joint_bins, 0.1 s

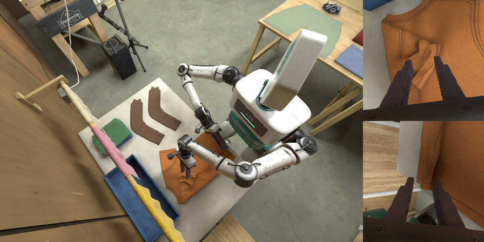R joints 52 58 -83 136 -91 34 52, 246 9 49, -11 84 -53, 6 -53 -85, 36. L joints 98 -6 -108 68 84 -91 74, 531 8 60, 25 35 -90, 5 -94 -35, 40. Torso joints 283. Base. Camera 611 165 1152, -20 -37 -91, -84 55 -4

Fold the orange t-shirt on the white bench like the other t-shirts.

129 131 130 130 133 130 126 71 130 131 132 132 129 129 128 79 128 128 128 128
